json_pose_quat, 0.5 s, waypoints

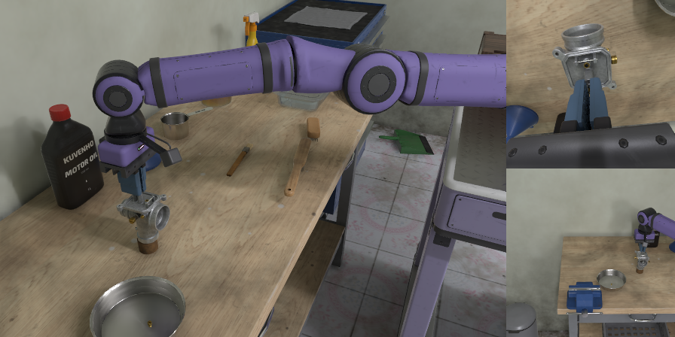R 722 -810 152, 2 -3 -100, 100 5 2, 4. Camera 1234 -332 622, -76 -35 -55, -42 91 -1
{"arm": {"position": [0.722, -0.810, 0.152], "rotation": [0.018, 0.688, 0.726, -0.001], "gripper": 0.004}}

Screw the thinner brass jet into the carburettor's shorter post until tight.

{"arm": {"position": [0.722, -0.810, 0.150], "rotation": [0.015, 0.960, 0.278, 0.008], "gripper": 0.006}}
